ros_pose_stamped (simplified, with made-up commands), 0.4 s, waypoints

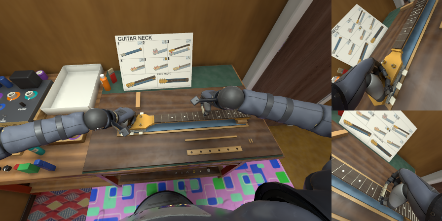R 477 -242 970, 0 1 -100, 100 -8 0, 25, tips 15 18 124, 15 71 125, 6 45 63, -10 43 56, -22 42 51. L 481 97 906, 2 -1 -100, -79 62 -2, 1, tips 19 -34 107, 18 -57 108, 7 -43 67, -10 -40 59, -21 -40 54. Base. Head -9 54. Camera 122 -11 1493, 58 -9 -81, -16 -99 0
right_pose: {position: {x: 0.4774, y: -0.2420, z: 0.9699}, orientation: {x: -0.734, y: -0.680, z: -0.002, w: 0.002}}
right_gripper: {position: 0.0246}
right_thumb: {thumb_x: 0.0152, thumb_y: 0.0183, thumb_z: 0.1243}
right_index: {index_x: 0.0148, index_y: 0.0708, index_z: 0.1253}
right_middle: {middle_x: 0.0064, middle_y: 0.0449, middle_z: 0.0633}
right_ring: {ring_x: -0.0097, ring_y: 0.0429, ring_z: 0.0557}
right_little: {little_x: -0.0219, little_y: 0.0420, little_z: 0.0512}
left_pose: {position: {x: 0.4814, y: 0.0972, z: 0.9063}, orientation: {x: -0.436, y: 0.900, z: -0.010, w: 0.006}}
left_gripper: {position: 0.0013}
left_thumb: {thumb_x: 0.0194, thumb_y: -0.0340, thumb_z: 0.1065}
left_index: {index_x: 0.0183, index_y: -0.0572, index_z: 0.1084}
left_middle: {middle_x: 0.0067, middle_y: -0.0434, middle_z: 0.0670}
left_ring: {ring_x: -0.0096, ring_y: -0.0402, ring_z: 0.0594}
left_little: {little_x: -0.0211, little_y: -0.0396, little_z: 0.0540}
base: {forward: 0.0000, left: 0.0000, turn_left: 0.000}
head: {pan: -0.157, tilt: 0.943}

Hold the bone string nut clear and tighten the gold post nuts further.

right_pose: {position: {x: 0.4784, y: -0.2429, z: 0.9686}, orientation: {x: -0.734, y: -0.680, z: -0.002, w: 0.003}}
right_gripper: {position: 0.0102}
right_thumb: {thumb_x: 0.0162, thumb_y: 0.0340, thumb_z: 0.1213}
right_index: {index_x: 0.0168, index_y: 0.0560, index_z: 0.1217}
right_middle: {middle_x: 0.0064, middle_y: 0.0439, middle_z: 0.0639}
right_ring: {ring_x: -0.0098, ring_y: 0.0430, ring_z: 0.0553}
right_little: {little_x: -0.0215, little_y: 0.0419, little_z: 0.0518}
left_pose: {position: {x: 0.4811, y: 0.0953, z: 0.9063}, orientation: {x: -0.257, y: 0.966, z: -0.011, w: 0.004}}
left_gripper: {position: 0.0000}
left_thumb: {thumb_x: 0.0203, thumb_y: -0.0568, thumb_z: 0.0914}
left_index: {index_x: 0.0234, index_y: -0.0359, index_z: 0.0921}
left_middle: {middle_x: 0.0067, middle_y: -0.0433, middle_z: 0.0645}
left_ring: {ring_x: -0.0101, ring_y: -0.0416, ring_z: 0.0567}
left_little: {little_x: -0.0212, little_y: -0.0409, little_z: 0.0520}
